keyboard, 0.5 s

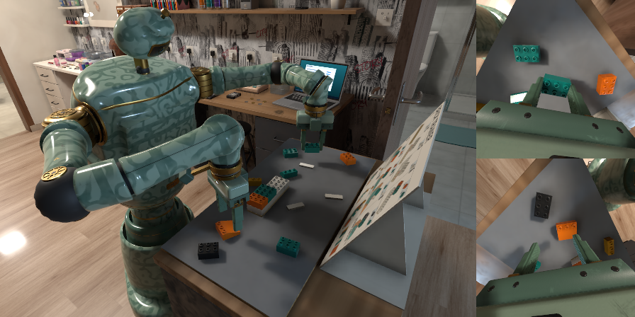R -41 457 508, 0 100 0, -49 0 87, 66. L 227 473 855, 0 100 0, 99 0 -12, 46. Base. Camera 544, -2 51 86, 100 5 0

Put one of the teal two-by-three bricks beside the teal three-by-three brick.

R> a13 f9 s17 e2 L> a77 r10 s93 e16 x10
